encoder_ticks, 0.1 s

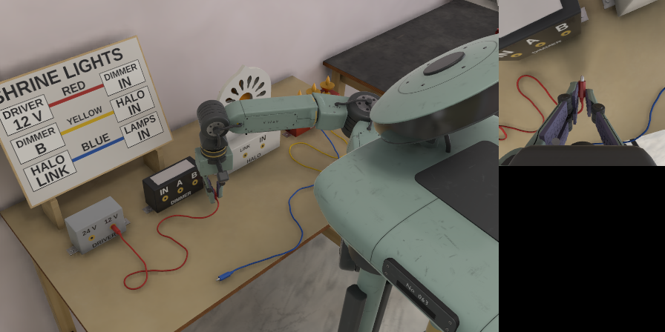R joints 45 100 -82 114 -83 93 -96, 675 95 83, 8 -2 -100, -24 -97 0, 12. Torso joints 617. Base. Camera -246 599 1040, 64 -43 -64, -55 -83 0
2560,3183,1113,3346,1106,3104,953,12,617,0,0,2048

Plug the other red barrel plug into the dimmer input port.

2478,3171,1112,3314,1093,3099,849,0,618,0,0,2048
